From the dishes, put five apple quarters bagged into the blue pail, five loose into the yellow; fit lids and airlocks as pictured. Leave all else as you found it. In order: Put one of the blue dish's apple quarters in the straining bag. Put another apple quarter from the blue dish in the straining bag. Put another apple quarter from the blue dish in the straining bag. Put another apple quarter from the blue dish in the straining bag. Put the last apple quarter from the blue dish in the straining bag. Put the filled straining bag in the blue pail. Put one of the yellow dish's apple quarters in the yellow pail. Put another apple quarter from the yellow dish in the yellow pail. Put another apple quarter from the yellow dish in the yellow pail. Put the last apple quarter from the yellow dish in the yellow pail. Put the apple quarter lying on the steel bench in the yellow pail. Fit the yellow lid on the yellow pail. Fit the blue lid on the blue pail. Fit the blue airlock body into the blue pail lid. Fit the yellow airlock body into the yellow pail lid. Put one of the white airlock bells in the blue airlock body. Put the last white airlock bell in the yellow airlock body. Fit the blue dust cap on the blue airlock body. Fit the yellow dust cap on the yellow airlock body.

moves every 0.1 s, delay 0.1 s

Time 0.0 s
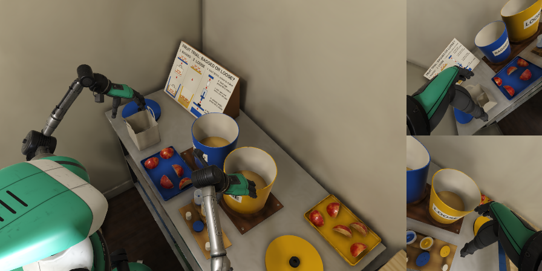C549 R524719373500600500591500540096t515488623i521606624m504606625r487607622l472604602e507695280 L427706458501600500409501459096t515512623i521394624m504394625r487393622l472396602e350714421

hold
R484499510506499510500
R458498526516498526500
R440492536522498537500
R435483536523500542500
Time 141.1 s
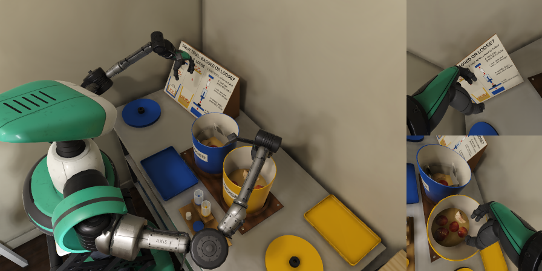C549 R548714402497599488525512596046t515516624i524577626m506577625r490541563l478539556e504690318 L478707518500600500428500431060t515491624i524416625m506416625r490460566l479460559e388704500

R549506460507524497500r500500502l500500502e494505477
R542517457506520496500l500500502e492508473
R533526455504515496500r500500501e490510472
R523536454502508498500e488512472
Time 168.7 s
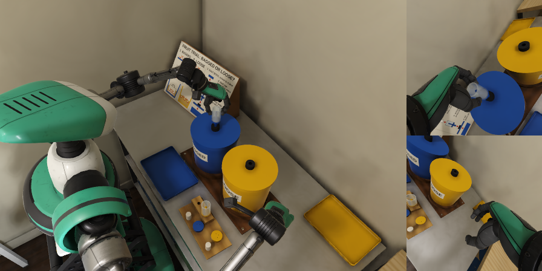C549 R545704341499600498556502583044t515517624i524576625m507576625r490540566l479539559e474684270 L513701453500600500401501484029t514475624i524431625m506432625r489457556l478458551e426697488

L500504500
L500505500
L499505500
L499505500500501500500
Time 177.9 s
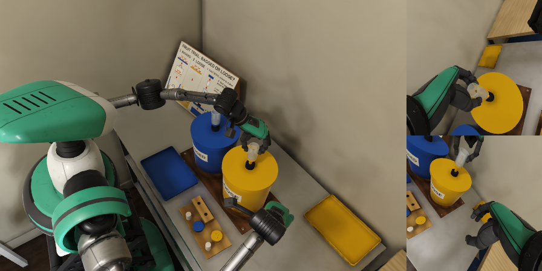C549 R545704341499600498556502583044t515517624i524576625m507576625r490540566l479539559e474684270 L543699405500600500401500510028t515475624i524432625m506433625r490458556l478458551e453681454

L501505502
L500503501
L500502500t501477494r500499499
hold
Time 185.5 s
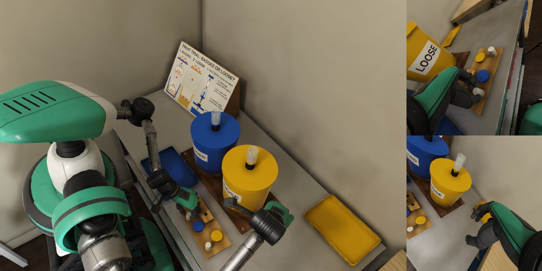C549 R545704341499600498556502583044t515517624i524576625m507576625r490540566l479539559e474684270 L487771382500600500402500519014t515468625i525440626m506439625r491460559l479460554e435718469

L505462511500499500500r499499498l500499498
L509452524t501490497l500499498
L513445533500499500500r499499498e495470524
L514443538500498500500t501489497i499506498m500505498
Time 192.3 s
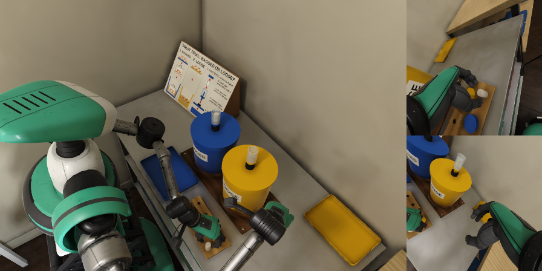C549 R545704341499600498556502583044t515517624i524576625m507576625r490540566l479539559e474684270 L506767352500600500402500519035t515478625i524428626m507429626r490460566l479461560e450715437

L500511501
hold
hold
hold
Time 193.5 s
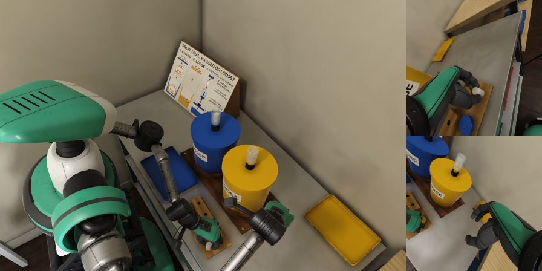C549 R545704341499600498556502583044t515517624i524576625m507576625r490540566l479539559e474684270 L506771352501600499402501519014t515468624i524439625m506439625r490460564l479461558e447720437

Li499504499r500500497l501500497
hold
Lr500500497l500500498
L500492500r500500497l500499498
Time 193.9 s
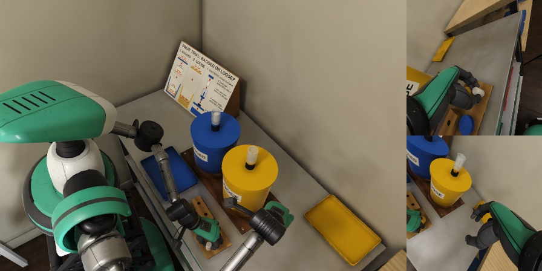C549 R545704341499600498556502583044t515517624i524576625m507576625r490540566l479539559e474684270 L506771352501600499402501519014t515468624i524439625m507439625r490460561l479461555e447720437

L501478501t500493499
L506463508r500499498l500499498
L513453519501501500500r500499498e510473517
L518447527501503500500t501492498m499504498l500499499e513458524
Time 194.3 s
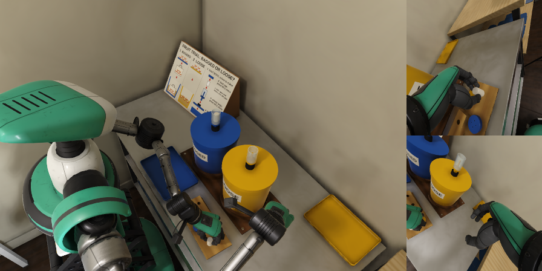C549 R545704341499600498556502583044t515517624i524576625m507576625r490540566l479539559e474684270 L507760354501600499402501520014t515468624i524439625m507439625r490459558l479460552e449717438

L520444530500503501500i499505499r500499498l500499499e513444527
L521444530500503501500e509441525
L521443529500503501500t501492497r499499499e503445522
L520443529500503500500r499498499e499459518
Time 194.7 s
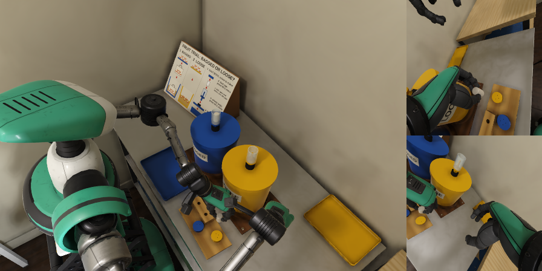C549 R545704341499600498556502583044t515517624i524576625m507576625r490540566l479539559e474684270 L516737367501600500403501524013t515468624i523439626m506440625r490458556l478459551e453696449

L520443529500503500500e497470514
L521445531500503501500
L523446532500503500500
L524450534500503500500
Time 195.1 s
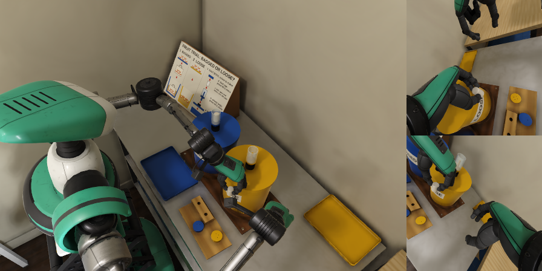C549 R545704341499600498556502583044t515517624i524576625m507576625r490540566l479539559e474684270 L524713379500600500404500528013t515468624i523439626m506440625r490457556l478459551e452682455

L527454538500503500500
L529459543501503500500
L531465545501503500500
L528474540500503500500
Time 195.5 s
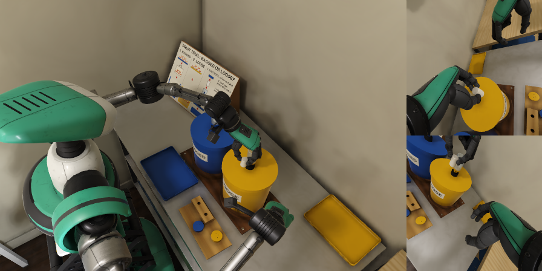C549 R545704341499600498556502583044t515517624i524576625m507576625r490540566l479539559e474684270 L536695396500600500406500533013t515468624i523439626m506440625r490457556l478459551e451675456

L521486530e500491495
L512495518e498494499
L505499508
hold
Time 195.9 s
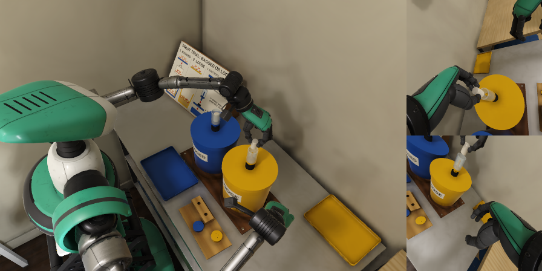C549 R545704341499600498556502583044t515517624i524576625m507576625r490540566l479539559e474684270 L543690407499600500406499535013t515468624i523439626m506440625r490457556l478459551e451671454

hold
hold
L499504498499500499500
L498508497498501499500t500492498m500504498
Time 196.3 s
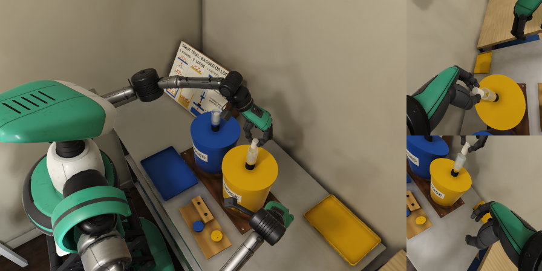C549 R545704341499600498556502583044t515517624i524576625m507576625r490540566l479539559e474683270 L543690407500600500406500535013t515468624i523439626m506440625r490457556l478459551e451671454

L498512498
L499512499
L500513500
L500512500
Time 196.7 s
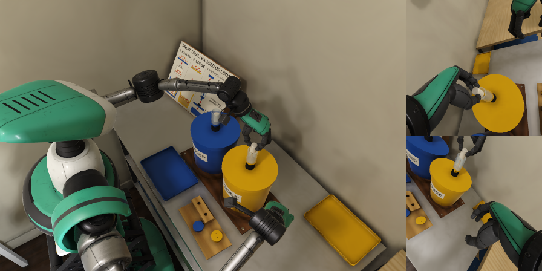C549 R545704341499600498556502583044t515517624i524576625m507576625r490540566l479539559e474683270 L543695406501600498407501536013t515468624i523439626m506440624r490457556l478459551e451674456

L499507500
L499502500
hold
hold
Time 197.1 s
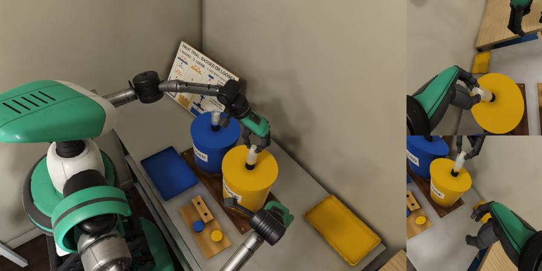C549 R545704341499600498556502583044t515517624i524576625m507576625r490540566l479539559e474683270 L543697406501600498407501536013t515468624i523439626m506440624r490457556l478459551e451676457

L500500500t500496499i500502499m500502499
Lt501500500i500499500m500501500
L500499500t500501500m500499500
L500498500t500502500i500498500m500498500
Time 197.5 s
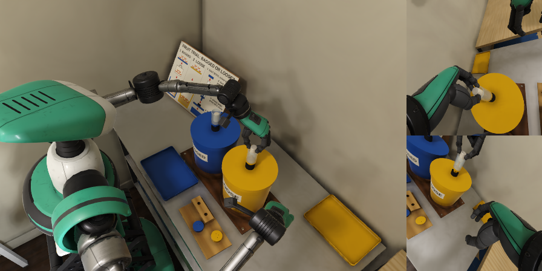C549 R545704341499600498556502583044t515517624i524576625m507576625r490540566l479539559e474683270 L543697406501600498407501536015t515469624i523439625m506440625r490457556l478459551e451676457

L500498500t500502500i500497500m500497500
L498498498t500503500i500497500m500497500
L493500491t500508500i500490500m500491500r500502504l500500502
L487505481500501500500t500514500i500486500m500486500r500501503l500501503
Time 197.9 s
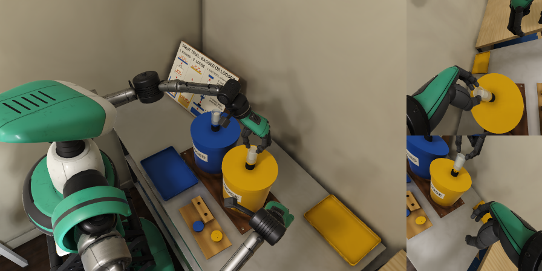C549 R545704341499600498556502583044t515517624i524576625m507576625r490540566l479539559e474683270 L542697406501600498407501536021t515472624i523435626m506436625r490457556l478459551e451675457

L479519468500502500500t500514501i500485500m500485501r500502507l501502506
L472532458500503500500t500509500m501489501r500500504l501502505
L469538453500504500500t500504500r500500504l500500503e500516502
L468539453500504500500r500500502l500500502
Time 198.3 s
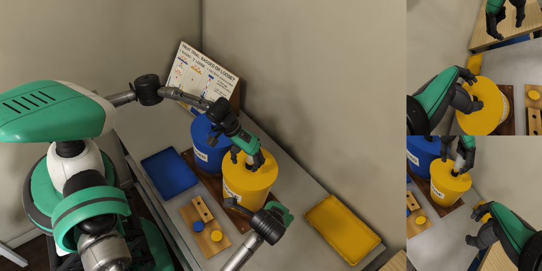C549 R545704341499600498556502583044t515517624i524576625m507576625r490540566l479539559e474683270 L533706391501600499408501539051t515486624i523420626m506420625r490459562l479461557e451680458

L467542457500503500500r500500502l500500502
L466545462500503500500
L465550471500504500500r500500501
L465554480499504500500r500501501e496524505
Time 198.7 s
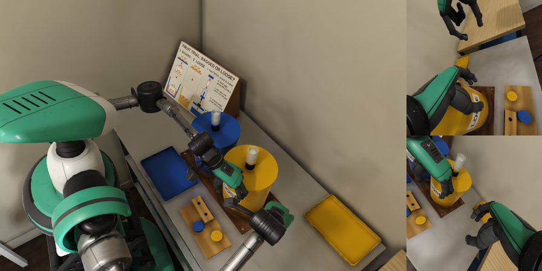C549 R545704341499600498556502583044t515517624i524576625m507576625r490540566l479539559e474684270 L520724374501600499410502543052t515487624i523419626m507419625r490459565l478461559e452687457

L466558491499504500500
L467560499500504500500r500501501
L467560502500504500500
L468557502500503500500e487527511
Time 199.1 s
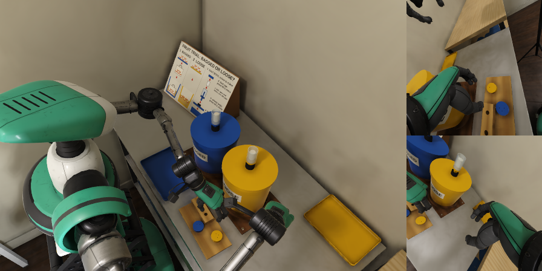C549 R545704341499600498556502583044t515517624i524576625m507576625r490540566l479539559e474684270 L506749370502600499412502548052t515487624i523419626m507419625r490460566l478461559e448699460

L474546502500502500500e489521508
L482533501500502500500e492516505
L490518501e495509502
hold
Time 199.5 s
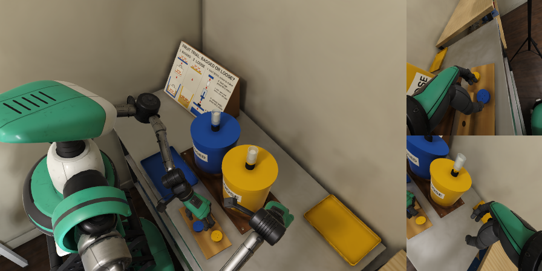C549 R545704341499600498556502583044t515517624i524576625m507576625r490540566l479539559e474684270 L496767371502600499414503551052t515487624i523419626m507419625r490460566l478461559e444708464

hold
hold
L502508502
L503516504
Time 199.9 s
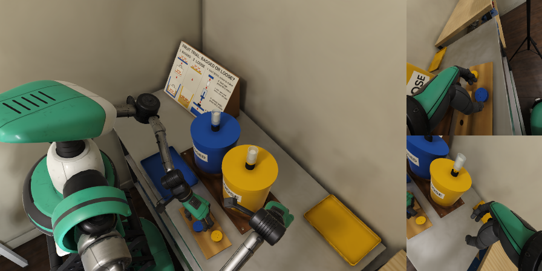C549 R545704341499600498556502583044t515517624i524576625m507576625r490540566l479539559e474684270 L496767371502600499414503551052t515487624i523419626m507419625r490460566l478461559e443709464

L502520504
L500518502
L499512500
hold
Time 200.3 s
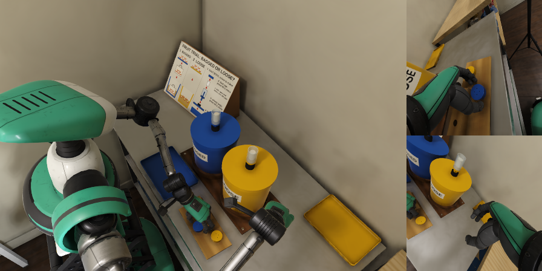C549 R545704341499600498556502583044t515517624i524576625m507576625r490540566l479539559e474684270 L497776372502600499414502551052t515487624i523419626m507419625r490460566l478461559e442713464

hold
L500500500
Lt501497500i500503500m500503500
Lt500491500i500508500m500508500
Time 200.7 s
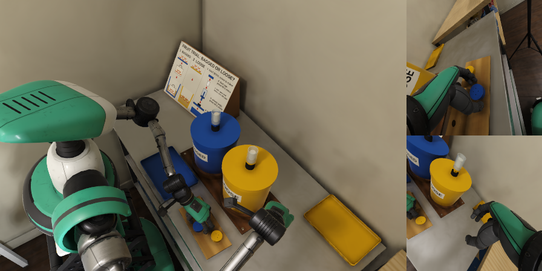C549 R545704341499600498556502583044t515517624i524576625m507576625r490540566l479539559e474684270 L497776372502600499414502551053t515487624i523419626m507419625r490460566l478461559e442713463

Lt500488500i500512500m500512500
Lt500488500i500512500m500512500
Lt500496500i500509500
Lt501486497i499506498m499505497r500500499l501500499
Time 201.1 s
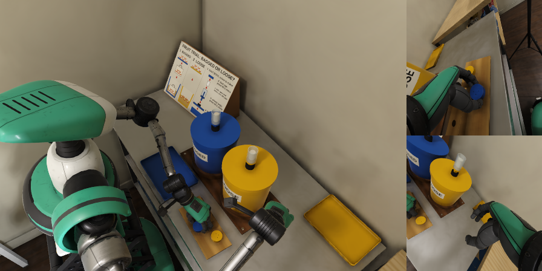C549 R545704341499600498556502583044t515517624i524576625m507576625r490540566l479539559e474684270 L497776372502600499414502551037t515481625i524429626m507429626r490460566l478461559e442713463

Lt503470491i498512496m499511495r500500497l501500497
Lt505458484i498517494m499516493
Lm500517493r500500497
Lt504460484i498522493m500520492r500500497l500500498
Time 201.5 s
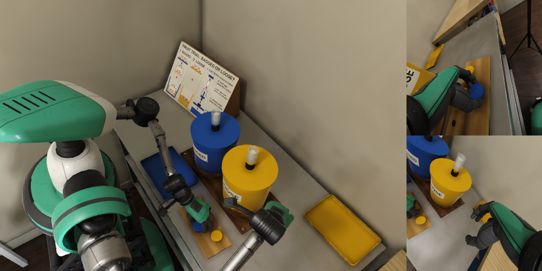C549 R545704341499600498556502583044t515517624i524576625m507576625r490540566l479539559e474684270 L497776372502600499414502551034t515478624i524428625m506429625r490460563l479461557e442713463

Lt504464487i497521494m500519493l501499498
Lt503472491i497517495m499515495r500500497l501499498
Lr500499497l500499498
L500497500i497517496l500500498
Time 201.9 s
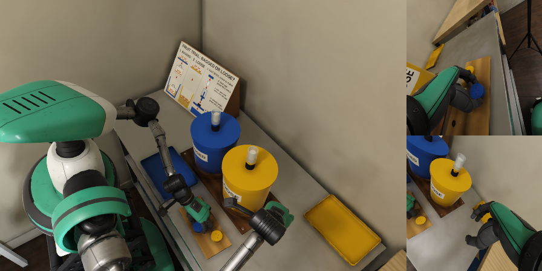C549 R545704341499600498556502583044t515517624i524576625m507576625r490540566l479539559e474684270 L497776372502600499414502551035t515478624i524428625m506429625r490460560l479460554e442713463

L500485502i498516496m500514495r500499497l500500498
L501470505e503483508
L504456517500499500500e501474517
L507447528500498500500t503469490i497518495m500515495r500499499l500499499e495469525
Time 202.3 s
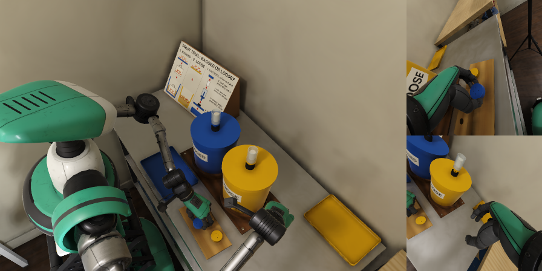C549 R545704341499600498556502583044t515517624i524576625m507576625r490540566l479539559e474684270 L497768374502600499414503551035t515479624i525428625m506429625r490459557l479460552e442710465

L509443535500498500500e491468528
L509442537500498500500t503465488i497520495m500517494e489468525
L508444537500497501500t504462486i497522494m499519493r499499499e487470524
L509442537500497501500t504460484i497523493m499520492e486470521
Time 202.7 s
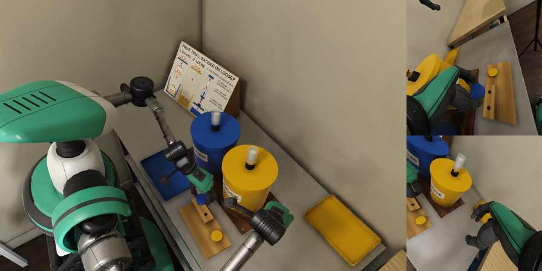C549 R545704341499600498556502583044t515517624i524576625m507576625r490540566l479539559e474684270 L500744388503600498412503548035t515479624i524429626m506429625r490458556l478459551e439697476

L509443537501497501500e486472518
L509442537501497500500r500499500e485474516
L509443537500498500500e486476513
L509443537500498501500e487478511
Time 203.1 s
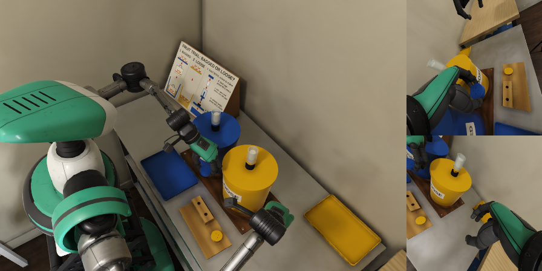C549 R545704341499600498556502583044t515517624i524576625m507576625r490540566l479539559e474684270 L504720404503600499410503544034t515478624i524429626m505430625r490457556l478459551e433686484

L510447540500497501500e487479509
L511451544500497500500
L512460552500497500500t503463486i498521493m500518493
L513471558500497500500t502471491i498517495m501514495r500499499
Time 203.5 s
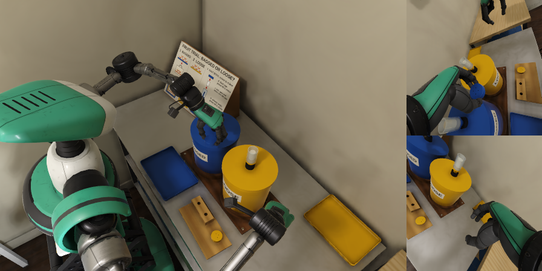C549 R545704341499600498556502583044t515517624i524576625m507576625r490540566l479539559e474683270 L508698421503600498409503541034t515478624i524429626m505430625r490457556l478459551e427677488

L515482562500497500500
L514492561501497500500t504467489i497518495m500515494
L511500548t504463486i497520494m499517493
L507504532t505459484i497522493m499519492
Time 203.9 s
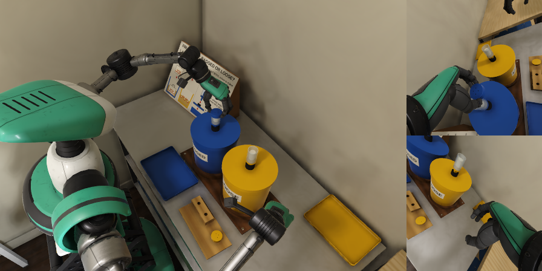C549 R545704341499600498556502583044t515517624i524576625m507576625r490540566l479539559e474683270 L513692447503600499407503537035t514479624i524429625m506429625r490456556l478459551e421677492

L504504516500499500500
L501501505t504466489i498518495m500515495
Lt503471491i498516496m500513496
hold
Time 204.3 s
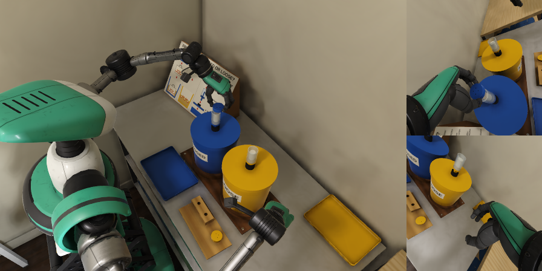C549 R545704341499600498556502583044t515517624i524576625m507576625r490540566l479539559e474683270 L515693453502600498407503536034t514479624i524429625m506430625r490456556l478459551e419678493

L500500500501500501500
L501502499503500505500
L502504497505500510500
L503504496506500512500e519487486
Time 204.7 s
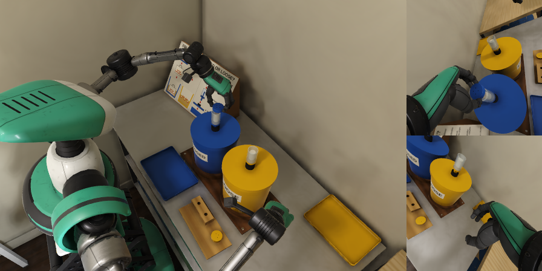C549 R545704341499600498556502583044t515517624i524576625m507576625r490540566l479539559e474683270 L514694453498600501407497536035t514479624i524429626m506429625r490456556l478459551e421677492

L503505497506500512500e519488485
L502506499504500507500e511494491
L500506500501500503500
L497505501
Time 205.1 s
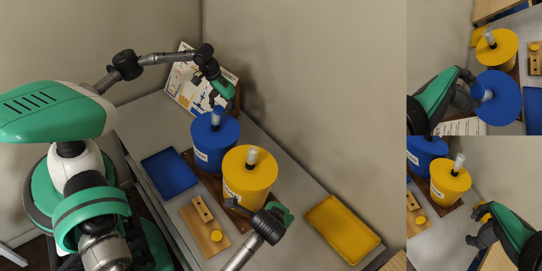C549 R546704341499600498556502583044t515517624i524576625m507576625r490540566l479539559e474684270 L515696452484598508408482536035t514479624i524429626m506429625r490456556l478459551e428673487

L495502502
L495500502
L495500502500500499500
L496501501498500494500
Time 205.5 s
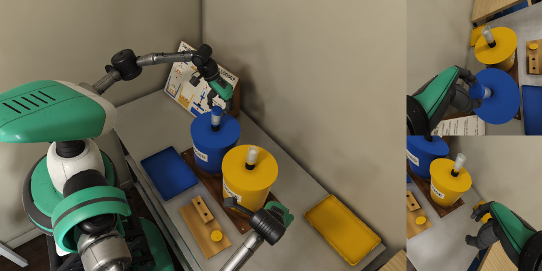C549 R545704341499600498556502583044t515517624i524576625m507576625r490540566l479539559e474684270 L513697452484598507408482536035t514479624i524429626m506429625r490456556l478459551e427674488

L496502501496500489500
L496503502495500487500t504471492m501514495
L497502501495500488500
L500501500496500493500t504469490i498518495m500515494
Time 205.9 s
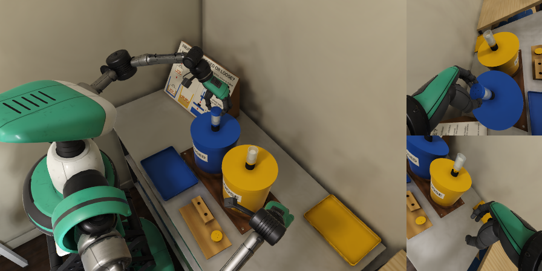C549 R545704341499600498556502583044t515517624i524576625m507576625r490540566l479539559e474684270 L513698453499600502407498536035t515479624i524429626m506429625r490456556l478459551e420678493

L501500499498500497500t503470491i498517495m499514495
hold
L501500500
hold
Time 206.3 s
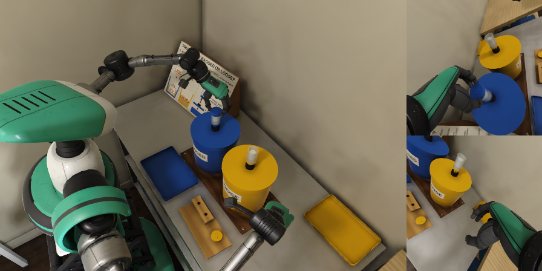C549 R545704341499600498556502583044t515517624i524576625m507576625r490540566l479539559e474684270 L513699453503600500407503536035t515479624i524429625m506430625r490456556l478459551e417680495

hold
hold
L500503500
L500505500t503466489i497518495m500515495
